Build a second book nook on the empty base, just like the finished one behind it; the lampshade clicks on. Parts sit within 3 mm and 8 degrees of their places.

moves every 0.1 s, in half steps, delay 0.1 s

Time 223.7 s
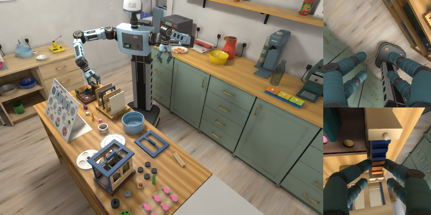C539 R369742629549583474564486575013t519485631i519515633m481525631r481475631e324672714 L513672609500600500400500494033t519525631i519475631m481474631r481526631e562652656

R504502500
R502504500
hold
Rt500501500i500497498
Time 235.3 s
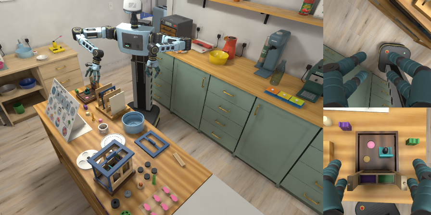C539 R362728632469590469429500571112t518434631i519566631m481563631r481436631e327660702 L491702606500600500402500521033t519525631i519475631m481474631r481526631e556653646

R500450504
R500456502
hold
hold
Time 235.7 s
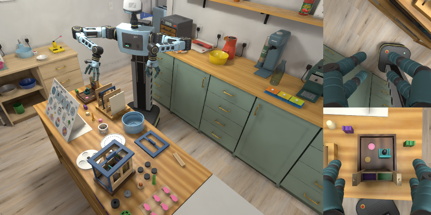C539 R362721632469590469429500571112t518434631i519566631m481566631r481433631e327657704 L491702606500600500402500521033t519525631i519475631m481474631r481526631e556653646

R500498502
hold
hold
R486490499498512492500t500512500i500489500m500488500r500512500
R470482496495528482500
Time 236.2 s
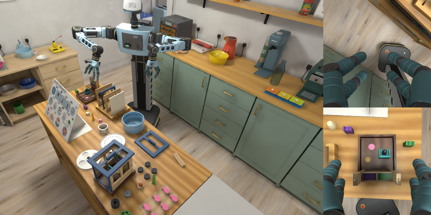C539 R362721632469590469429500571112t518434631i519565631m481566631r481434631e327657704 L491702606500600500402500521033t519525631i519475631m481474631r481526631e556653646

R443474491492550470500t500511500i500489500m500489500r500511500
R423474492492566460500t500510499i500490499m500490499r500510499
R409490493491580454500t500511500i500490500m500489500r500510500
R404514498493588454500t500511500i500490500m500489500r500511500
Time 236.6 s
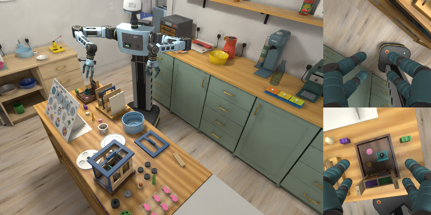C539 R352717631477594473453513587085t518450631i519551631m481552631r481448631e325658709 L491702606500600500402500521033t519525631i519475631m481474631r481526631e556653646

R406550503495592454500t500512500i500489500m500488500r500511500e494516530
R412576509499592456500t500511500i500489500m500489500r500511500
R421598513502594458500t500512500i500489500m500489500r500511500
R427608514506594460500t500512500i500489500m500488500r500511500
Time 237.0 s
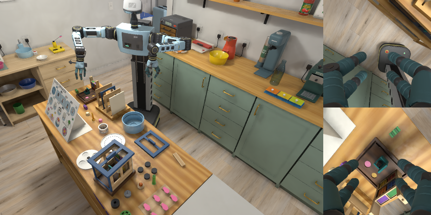C539 R337726631491598480508520598059t518464631i519539631m481539631r481461631e324660715 L491702606500600500402500521033t519525631i519475631m481474631r481526631e556653646

R433610516510592463500t500505500i500488500m500488500r500512500
R439606516512586465500t500505500i500495500m500495500r500505500
R449588513510572473500i500494500m500495500r500506500
R463568510509554479500t500504499i500495499m500495499r500505499
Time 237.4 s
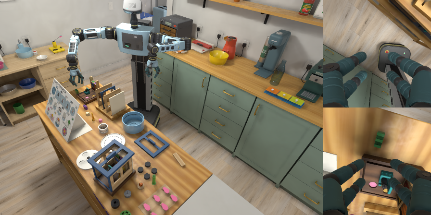C539 R326744633504599488559507580040t518473631i519529632m481528632r481471632e324665714 L491702606500600500402500521033t519525631i519475631m481474631r481526631e556653646

R478538507505532490500t500510497i500485496m500484496r500515496
R492518504502516496500t500501500i500498500m500498500r500502500
hold
hold
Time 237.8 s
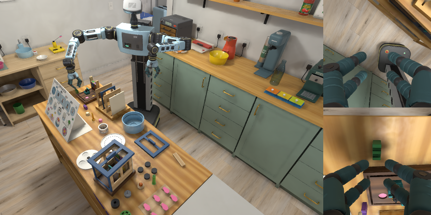C539 R323751634509599490574500567026t518479630i519521630m481520630r481479630e325668711 L491702606500600500402500521033t519525631i519475631m481474631r481526631e556653646

R500498502
R500498502t500499500m500502500r500499500
R500510502500500500500
R500528502502502500500
R500546502502504500500
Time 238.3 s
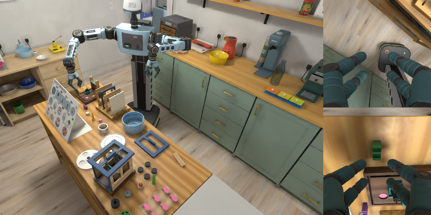C539 R322752634509599489574501567033t518475631i519525631m481525631r481475631e325669711 L491702606500600500402500521033t519525631i519475631m481474631r481526631e556653646

R498556502
R500554502
R500544504
R502528504
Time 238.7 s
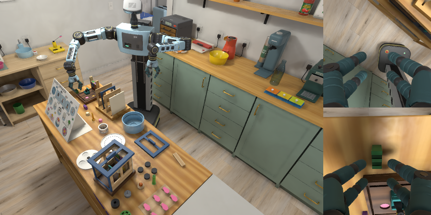C539 R322760634509599490575500566033t518475631i519525631m481525631r481475631e326672708 L491702606500600500402500521033t519525631i519475631m481474631r481526631e556653646

hold
R500504502
hold
hold
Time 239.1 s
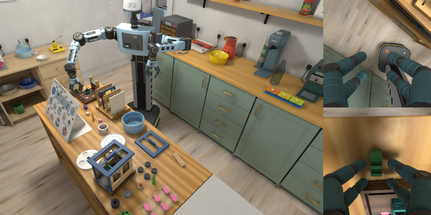C539 R322763634509599490575500566033t518475631i519525631m481525631r481475631e326673707 L491702606500600500402500521033t519525631i519475631m481474631r481526631e556653646

hold
Rt500511500i500492500
hold
Ri500492500
Ri500492500
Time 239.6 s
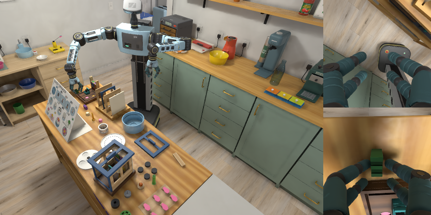C539 R322763634509599490575500566018t518484631i519519631m481525631r481475631e326673707 L491702606500600500402500521033t519525631i519475631m481474631r481526631e556653646

hold
Rt500502500i500490499
Rt500503499i500489497
Rt500505499i500487496
Rt500507498i500487495
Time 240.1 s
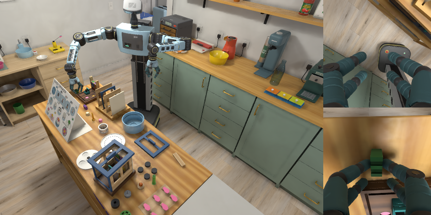C539 R322763634509599490575500566014t518484632i519514632m481525631r481475631e326673707 L491702606500600500402500521033t519525631i519475631m481474631r481526631e556653646

Rt501509497i500488495
Rt501511496i500489495
hold
hold
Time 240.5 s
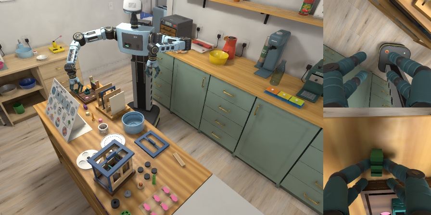C539 R322763634509599490575500566013t519485631i519514632m481525631r481475631e326673707 L491702606500600500402500521033t519525631i519475631m481474631r481526631e556653646

R508476502e498486500
R514450501
R526414500
R534388502500502498500
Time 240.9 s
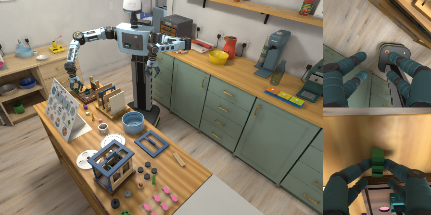C539 R323759634509599490575500566013t519486631i519515632m481525631r481475631e326671708 L491702606500600500402500521033t519525631i519475631m481474631r481526631e556653646

R544370501
R550362501
R560362499500498500500
R574368498
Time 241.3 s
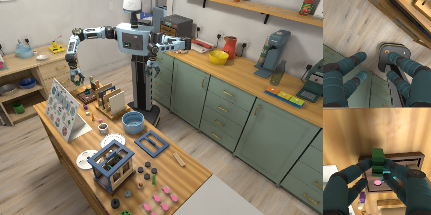C539 R332735634509599489576500565013t519486631i519515632m481525631r481475631e324664715 L491702606500600500402500521033t519525631i519475631m481474631r481526631e556652646

R594386497504494504500e505466482
R614408497508492506500e508464465
R626442501510488507500
R627474507513484509500
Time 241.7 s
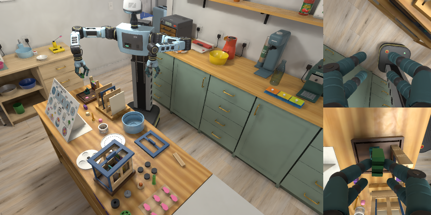C539 R348719633506600492573501568013t519486631i519515632m481525631r481475631e325659711 L491702606500600500402500521033t519525631i519475631m481474631r481526631e556653646

R607500512510486507500
R579512511
R545512509
R520508507
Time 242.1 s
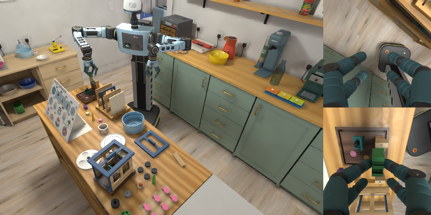C539 R363719635503600497569500572013t519486631i519515632m481525631r481475631e326657705 L491702605500600500402500521033t519525631i519475631m481474631r481526631e556653646

hold
hold
hold
R500500502500498496500
R498504500500496492500
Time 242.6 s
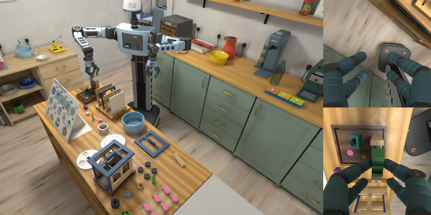C539 R364720635503600497569500573013t519486631i519515632m481525631r481475631e327658704 L491702606500600500402500521033t519525631i519475631m481474631r481526631e556653646

R498512502
R498522502
R500536502
R500546502
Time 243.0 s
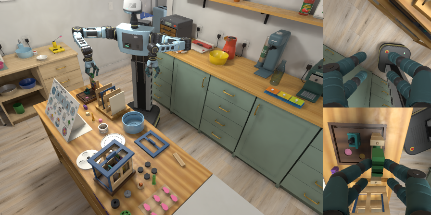C539 R364722635507600497567497574013t519486631i519515632m481525631r481475631e326659705 L491702606500600500402500521033t519525631i519475631m481474631r481526631e556653646

R500546502
R500540504
R500526504
R500516504
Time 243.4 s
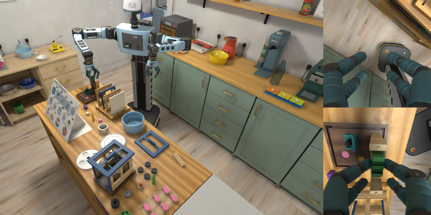C539 R364729635507600497567497574013t519486631i519515632m481525631r481475631e326661704 L491702606500600500402500521033t519525631i519475631m481474631r481526631e556653646

R502508502
R502506502
hold
R500502500
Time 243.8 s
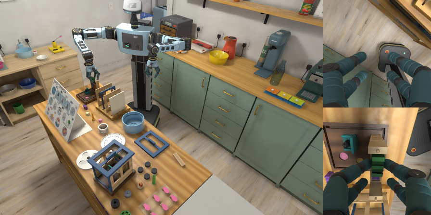C539 R364732635507600497567497574013t519486631i519515632m481525631r481475631e326662704 L491702606500600500402500521033t519525631i519475631m481474631r481526631e556653646

R500500498
R502500498
R502500502498500498500
R502500504496500496500
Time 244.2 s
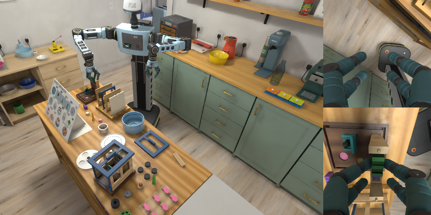C539 R364732634507600497567497574013t519486631i519515632m481525631r481475631e327662703 L491702606500600500402500521033t519525631i519475631m481474631r481526631e556653646

R498500506494500492500
R496500504491500490500
R496500504491500490500
R496502506492500492500
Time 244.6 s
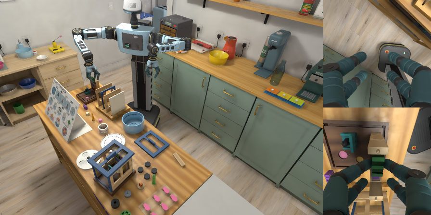C539 R364732635510599494567497574013t519486631i519515632m481525631r481475631e326663706 L491702606500600500402500521033t519525631i519475631m481474631r481526631e556653646

R498502504494500494500
R498502504
hold
hold
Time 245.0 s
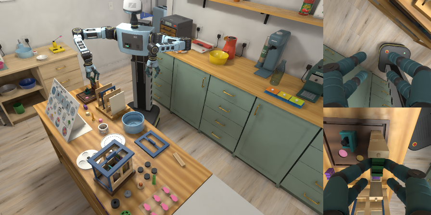C539 R363733635514599490567498574013t519486631i519515632m481525631r481475631e325663709 L491702606500600500402500521033t519525631i519475631m481474631r481526631e556653646

Rt499500500i500498499
Ri500499500
Rt500499500i500501500m500501500r500499500
Rt501497500i500503500m500504500r500496500
Rt501495500i500505500m500506500r500494500
R500498502t500489500i500511499m500505500r500495500
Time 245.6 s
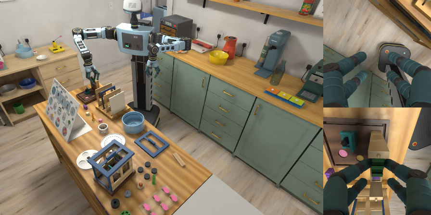C539 R363733635514599490567498574018t519484631i519518632m481527631r481473631e325663709 L491702606500600500402500521033t519525631i519475631m481474631r481526631e556653646

R500488502t499492500i500508499m500499500r500501500
R500478502i500504499m500496500r500504500
R502460502
R502450502m500497500
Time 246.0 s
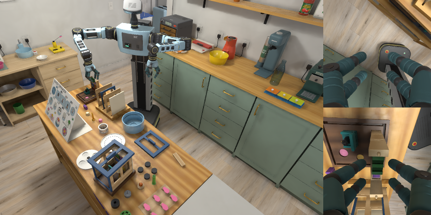C539 R363731635514599490567498574034t519475632i519526632m481527631r481473631e325663709 L491702606500600500402500521033t519525631i519475631m481474631r481526631e556653646

R500458502
R500476502
hold
hold
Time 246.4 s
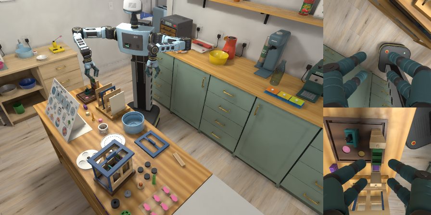C539 R363725635514599490567498574034t519475631i519525631m481525631r481474631e325661710 L491702606500600500402500521033t519525631i519475631m481474631r481526631e556653646

R500498502
hold
R500494492500494500500
R499484476500486502500
R498478460500478502500e514482457
R497476450500472504500e517482449
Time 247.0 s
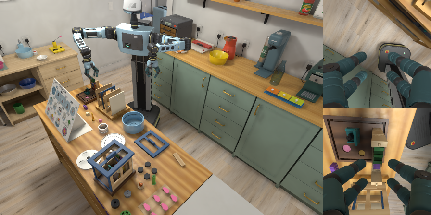C539 R363724634514599491565498576034t519475631i519525631m481525631r481475631e325661709 L491702606500600500402500521033t519525631i519475631m481474631r481526631e556653646

R497480450500472502500
R497484454498474502500
R498492460498478502500
R498496464498480502500
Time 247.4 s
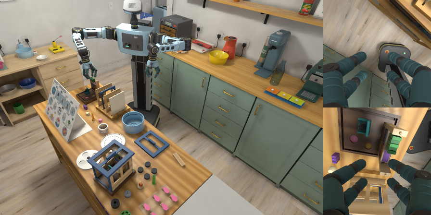C539 R363720625514599494551498586034t519475631i519525631m481525631r481475631e328659699 L491702605500600500402500521033t519525631i519475631m481474631r481526631e556653646

R498500464498482502500
R498502464498482502500
R498506462500482502500
R498508460500480502500
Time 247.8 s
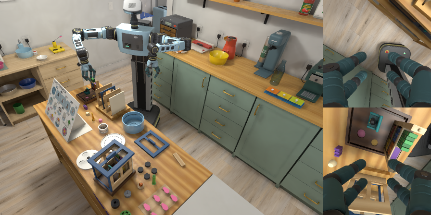C539 R362720619514599495543499590034t519475631i519525631m481525631r481475631e331659695 L491702606500600500402500521033t519525631i519475631m481474631r481526631e556653646

R497512456500478502500
R497514450498476502500
R497512456498480500500
R498508472498486500500
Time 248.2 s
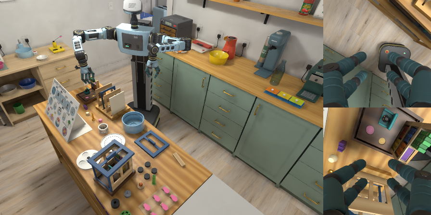C539 R362722611513599497531499595034t519475631i519525631m481525631r481475631e335660687 L491702606500600500402500521033t519525631i519475631m481474631r481526631e556653646

hold
hold
hold
hold
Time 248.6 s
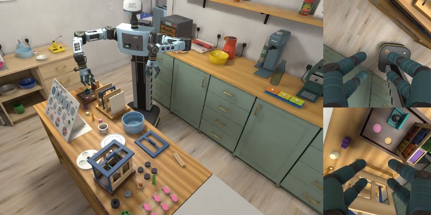C539 R361723608514599497525499597034t519475631i519525631m481525631r481475631e337661684 L491702606500600500402500521033t519525631i519475631m481474631r481526631e556653646

hold
B503504496
B508511490
B513520482
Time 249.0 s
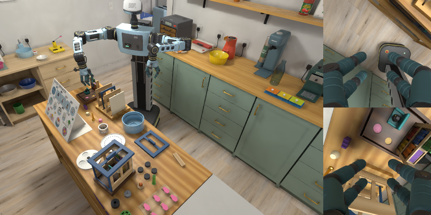C539 R361723608513599497526500597034t519475631i519525631m481525631r481475631e337661684 L491702605500600500402500521033t519525631i519475631m481474631r481526631e556653646

B519528475
B524535469
R504498500 B529541463
B533547458
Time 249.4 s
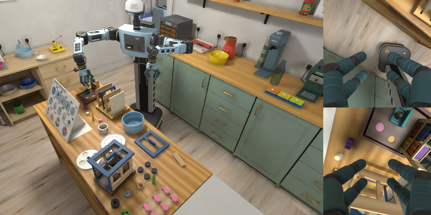C539 R361723604513599496532500595034t519475631i519525631m481525631r481475631e343661681 L490702593500600500404500528033t519525631i519475631m481474631r481526631e558653628

B537551453
B539554450
B541556448
B542557447
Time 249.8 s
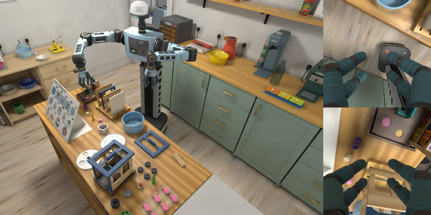C539 R361723595512599494546500589034t519475631i519525631m481525631r481475631e356661674 L487702564500600500409500542033t519525631i519475631m481474631r481526631e559653585

B542557447
B541556448
B539554450
B536550454
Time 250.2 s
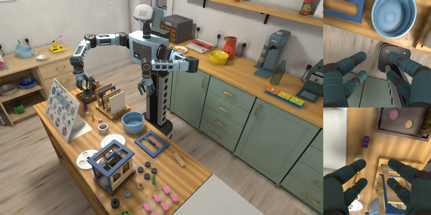C539 R360723587511599492558500582034t519475631i519525631m481525631r481475631e364661668 L480702540500600500416500554033t519525631i519475631m481474631r481526631e555653556

B533545458
B528540463
B523534469
B518527476
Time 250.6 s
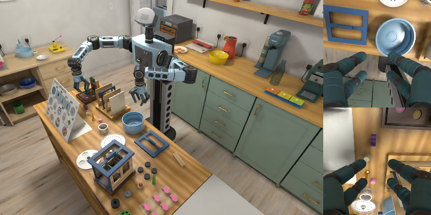C539 R357723581510599491568500574034t519475631i519525631m481525631r481475631e371661660 L471702518500600500423500564033t519525631i519475631m481474631r481526631e547653525

B513519483
B507510491
hold
hold
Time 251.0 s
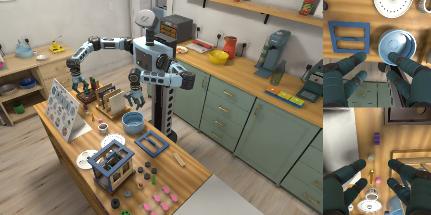C539 R356723578510599491571499570034t519475631i519525631m481525631r481475631e374661657 L466702509500600500427500568033t519525631i519475631m481474631r481526631e542653512

hold
hold
hold
hold
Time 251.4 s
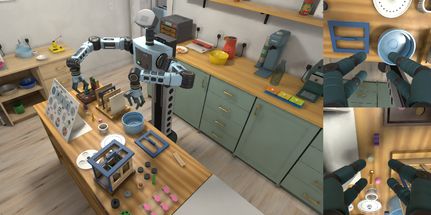C539 R356723579510599490571500570034t519475631i519525631m481525631r481475631e374661656 L466701510500600500427500568033t519525631i519475631m481474631r481526631e542653512

hold
hold
R502516503 L513516487500496500500t500506500i500494500m500495500r500505500
R504538502 L527536465500492500500t500507500i500493500m500493500r500506500
